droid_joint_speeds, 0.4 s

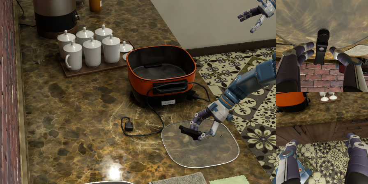R joints 155 52 111 21 -18 -6, 598 -286 163, 58 54 -61, 67 -74 -1, 126, tips 0 -75 146, 12 74 147, -12 74 147. L joints 148 58 126 -137 -62 36, 494 483 50, 43 52 -74, -77 64 1, 41, tips 0 29 145, 12 -29 146, -12 -29 146. Torso joints 710. Camera -19 1763 1158, 43 -71 -56, -85 -52 0

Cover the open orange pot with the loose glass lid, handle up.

[-0.01, -0.01, -0.01, 0.03, 0.00, -0.02, 0.00, 0.000, 0.000, 0.000, 0.000, 0.000, 0.000, 0.000, 0.000, 0.000, -0.04, -0.03, -0.01, -0.02, 0.03, 0.04, 0.66, 0.000, -0.015, 0.001, 0.000, 0.016, 0.001, 0.000, 0.016, 0.000, 0.000]
